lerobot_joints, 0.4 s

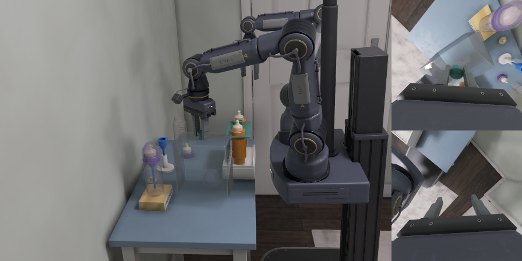R joints -17 -23 -25 111 -29 87 -51, 278 -379 1080, 0 0 -100, 71 -71 0, 70. L joints -13 7 -3 101 -20 75 61, 429 224 1052, 0 0 -100, 71 -70 0, 31. Torso joints 486. Base. Camera 249 1444 1571, 15 -91 -38, -99 -13 -7
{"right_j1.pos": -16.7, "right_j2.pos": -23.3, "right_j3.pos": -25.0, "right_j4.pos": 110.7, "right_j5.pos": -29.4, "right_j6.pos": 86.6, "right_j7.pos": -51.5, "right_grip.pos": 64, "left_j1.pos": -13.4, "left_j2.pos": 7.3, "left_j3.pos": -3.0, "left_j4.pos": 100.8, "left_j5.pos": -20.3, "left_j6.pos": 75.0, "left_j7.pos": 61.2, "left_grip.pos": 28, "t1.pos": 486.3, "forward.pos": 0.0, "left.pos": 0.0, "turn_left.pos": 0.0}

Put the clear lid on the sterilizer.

{"right_j1.pos": -16.7, "right_j2.pos": -23.3, "right_j3.pos": -25.0, "right_j4.pos": 110.7, "right_j5.pos": -29.4, "right_j6.pos": 86.7, "right_j7.pos": -51.5, "right_grip.pos": 64, "left_j1.pos": -16.4, "left_j2.pos": 5.2, "left_j3.pos": 1.2, "left_j4.pos": 91.6, "left_j5.pos": -19.9, "left_j6.pos": 88.0, "left_j7.pos": 47.5, "left_grip.pos": 0, "t1.pos": 486.3, "forward.pos": -0.2, "left.pos": 0.1, "turn_left.pos": 0.0}
